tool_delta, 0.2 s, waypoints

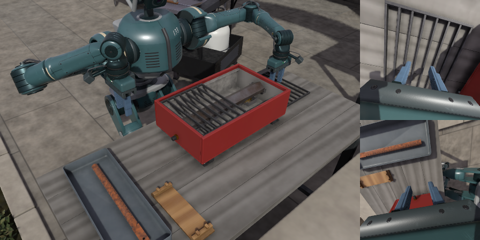R -184 575 784, 1 100 0, -61 1 79, 42. L 423 752 1215, 1 100 -1, -79 0 -61, 46. Base. Camera 799, -1 62 78, 100 2 0

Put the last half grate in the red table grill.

R500500500 L499500522500498500500 B500500500
